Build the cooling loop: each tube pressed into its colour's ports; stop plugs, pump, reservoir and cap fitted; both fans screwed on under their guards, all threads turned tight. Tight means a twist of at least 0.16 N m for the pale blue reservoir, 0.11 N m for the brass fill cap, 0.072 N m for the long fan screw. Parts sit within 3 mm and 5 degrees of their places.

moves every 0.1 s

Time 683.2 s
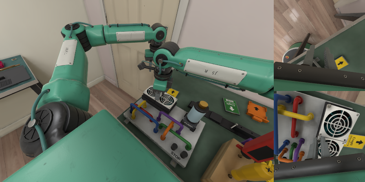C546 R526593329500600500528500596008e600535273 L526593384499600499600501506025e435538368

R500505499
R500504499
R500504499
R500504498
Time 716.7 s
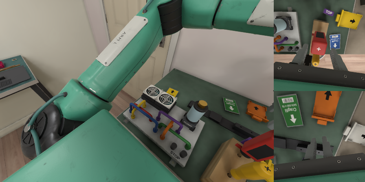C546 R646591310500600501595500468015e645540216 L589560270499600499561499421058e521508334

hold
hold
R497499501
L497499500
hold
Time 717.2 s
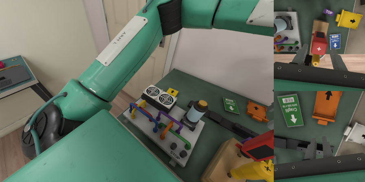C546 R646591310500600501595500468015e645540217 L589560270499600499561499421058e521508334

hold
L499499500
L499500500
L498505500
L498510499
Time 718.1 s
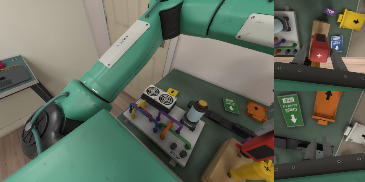C546 R646591310500600501595500468015e645541217 L588570270500600500561500421058e522512335

L498518500
L499515500
L499511500
L498507500
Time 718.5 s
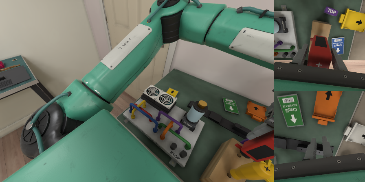C546 R646591310500600501595500468015e645541217 L588576270500600499561500421058e523515336

L498503500
hold
hold
L499498500500500500464
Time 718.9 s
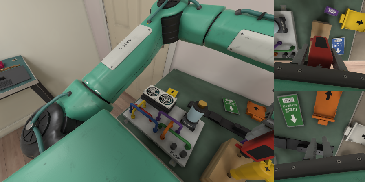C546 R646591310500600501595500468015e645541217 L588577270500600499561500421056e523515337

hold
hold
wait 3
L498493500
L498485500
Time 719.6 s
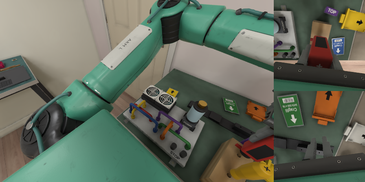C546 R646591310500600501595500468015e645541217 L588576270500600499561500421042e523515337

R498498500 L498470500e495487496
L499458500e493482494
L499453499e493482493
L496456500e493484494
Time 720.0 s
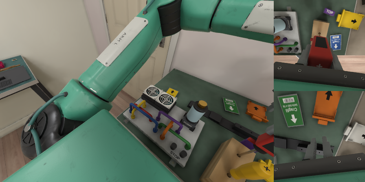C546 R646591310500600501595500468015e645541217 L588561270500600499561500421042e521508334

L485462505e486486503
L472469512e476489514
L460478518e468492522
L453483522e462495526
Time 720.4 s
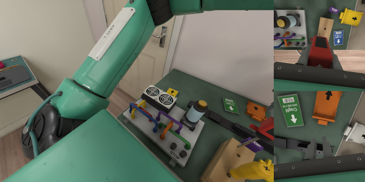C546 R646591310500600501595500468015e645541217 L578548274500600499561499421042e511503338

L450487524e459499528
L450490525e457502528
L451493527e455505528
L452495530e454509527
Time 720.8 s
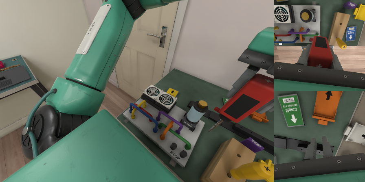C546 R646591310500600501595500468015e645540217 L560544283500600499561499421042e492502350

L453496532e452512525
L455497535e450515524
L458498537e450518522
L460500539500500501500e450520519
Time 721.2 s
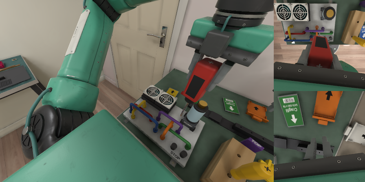C546 R646591310500600501595500468015e645541216 L541543297500600499561499421042e471508360

L463502542e450523516
L466502544e451526514
L468503545e449521508
L470505546e449516502
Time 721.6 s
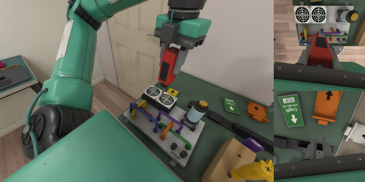C546 R646591310500600501595500468015e646540216 L525544318500600499561499421042e449517364

L472507547e453520501
L474509547e458520499
L478512542e463515496
L482513534e472515497
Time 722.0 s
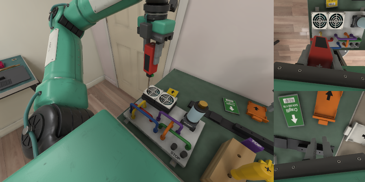C546 R646591310500600501595500468015e646541216 L515548335500600499561499421042e430525363

L489512521e484513499
L495510511
L498505503
hold
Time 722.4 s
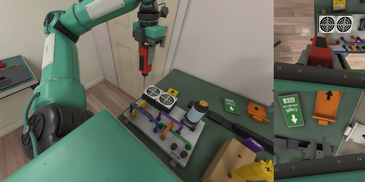C546 R646591310500600501595500468015e646541216 L510553344500600499561500421042e425529363

hold
hold
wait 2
L501498498
L502498498
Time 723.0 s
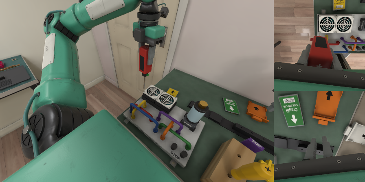C546 R646591310500600501595500468015e646541216 L511553343499600499561500421042e425529363

hold
hold
hold
L499501498
L499504497
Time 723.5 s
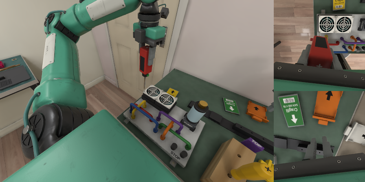C546 R646591310500600501595500468015e646541216 L511554343499600499561500421042e425529363

L499504498
L500503499
L500503499
L500503498
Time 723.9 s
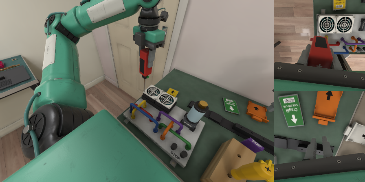C546 R646591310500600501595500468015e646541216 L511556343500600499561500421042e425530363

L499502498
L499501499
L500501499
hold
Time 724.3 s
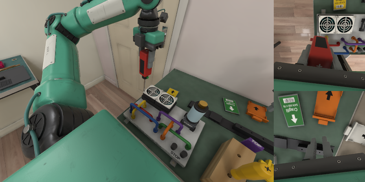C546 R646591310500600501595500468015e646541217 L511557343499600500561500421042e425530364

hold
hold
hold
hold
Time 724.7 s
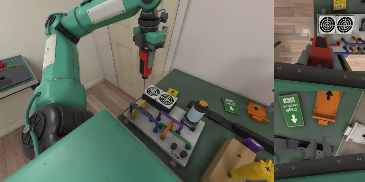C546 R646591310500600501595500468015e646541217 L511557343499600499561500421042e425530364

hold
hold
hold
L500501498
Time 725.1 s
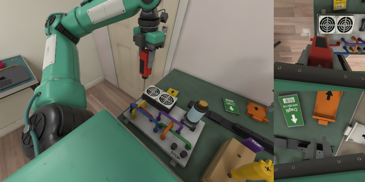C546 R646591310500600501595500468015e646541217 L511557343499600499561500421042e425530364

hold
hold
L500502499
hold
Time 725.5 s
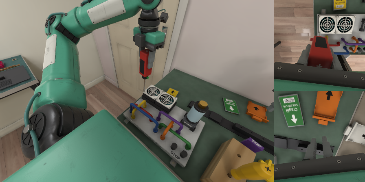C546 R646591310500600501595500468015e646541217 L511557343499600500561500421042e425530364

hold
hold
hold
hold
